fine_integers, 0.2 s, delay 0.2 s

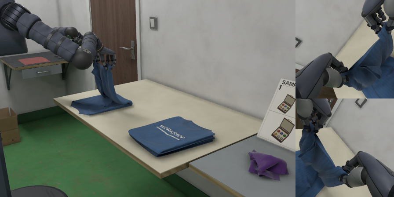R 553 -94 1059, 14 0 -99, 93 35 13, 4, tips 15 34 126, 23 53 126, 4 53 128, -13 48 122, -28 49 109. L 558 86 1059, 14 1 -99, -93 33 -13, 0, tips 15 -40 125, 22 -53 126, 4 -51 126, -13 -47 122, -27 -48 110. Base. Camera -247 -1760 1489, 51 80 -32, 84 -54 -2
55254,-9360,105891,17242,24892,1240,354,1548,3418,12592,2289,5275,12643,415,5269,12765,-1286,4821,12222,-2788,4916,10929,55839,8632,105889,-17439,24657,-1172,0,1528,-4002,12479,2223,-5298,12633,389,-5133,12618,-1274,-4723,12191,-2725,-4841,10964,0,0,0

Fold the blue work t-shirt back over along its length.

57795,-9223,106991,17240,24888,1248,0,1667,5926,11609,2016,3895,12099,474,4241,12247,-1248,4731,12151,-2780,4913,10929,58379,8767,106990,-17438,24654,-1171,0,1746,-6090,11658,2015,-4020,12154,425,-4455,12281,-1271,-4730,12183,-2716,-4838,10964,15,0,5
